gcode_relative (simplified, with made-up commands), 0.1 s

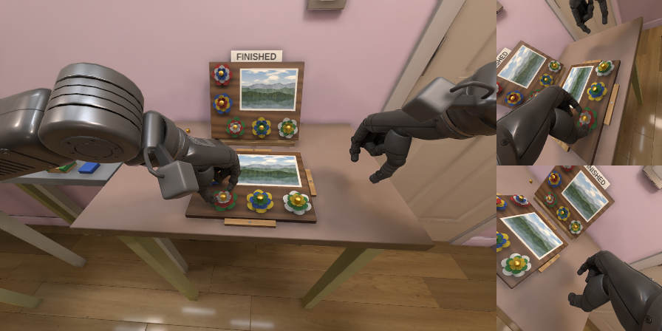R 492 -201 939, 0 0 -100, 97 24 0, 25, tips 15 19 124, 15 75 126, 6 43 74, -10 40 66, -21 39 60. L 455 71 897, 1 0 -100, -73 68 -1, 16, tips 15 -25 124, 15 -68 125, 7 -43 74, -10 -40 67, -21 -39 60. Base. Head 3 26. Camera 238 4 1171, 73 5 -68, 5 -100 -2

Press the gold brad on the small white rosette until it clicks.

T1 G91 G1 X0.0 Y0.0 Z0.0 A0.0 B0.0 C0.0 S25.2
T2 G91 G1 X0.0 Y0.2 Z-0.8 A0.0 B0.0 C-2.0 S15.4
